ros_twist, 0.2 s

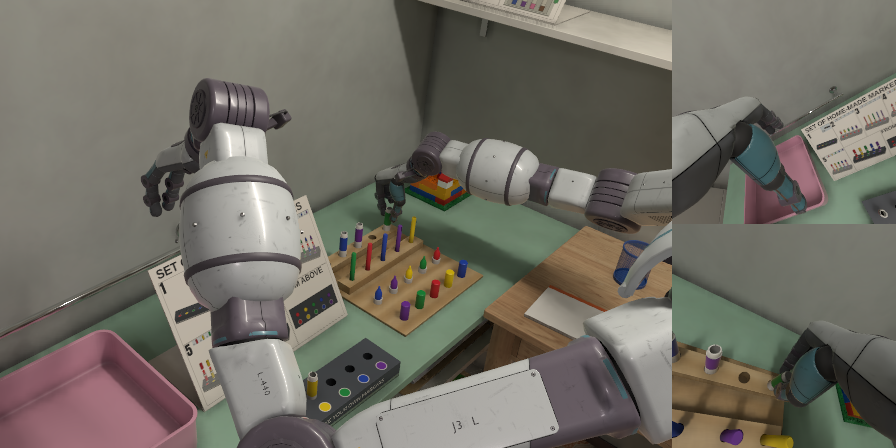R 886 -450 85, -1 -1 -100, 96 -26 -1, 7, tips 21 37 153, 24 75 155, 9 54 92. L 752 316 465, 0 0 -100, -100 0 0, 119, tips 22 14 152, 30 -130 154, 6 -130 154. Base. Camera 22 889 1050, 52 -67 -54, -77 -64 6

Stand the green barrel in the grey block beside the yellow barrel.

right_twist: {linear: {x: 0.000, y: 0.000, z: 0.000}, angular: {x: 0.00, y: 0.00, z: 0.00}}
right_gripper: {position: 0.000}
right_thumb: {thumb_x: 0.003, thumb_y: -0.006, thumb_z: -0.004}
right_index: {index_x: 0.001, index_y: -0.001, index_z: -0.004}
right_middle: {middle_x: 0.000, middle_y: 0.000, middle_z: 0.000}
left_twist: {linear: {x: 0.000, y: 0.000, z: 0.000}, angular: {x: 0.00, y: 0.00, z: 0.00}}
left_gripper: {position: 0.119}
left_thumb: {thumb_x: 0.000, thumb_y: 0.000, thumb_z: 0.000}
left_index: {index_x: 0.000, index_y: 0.000, index_z: 0.000}
left_middle: {middle_x: 0.000, middle_y: 0.000, middle_z: 0.000}
cmd_vel: {linear: {x: 0.000, y: 0.000}, angular: {z: 0.00}}
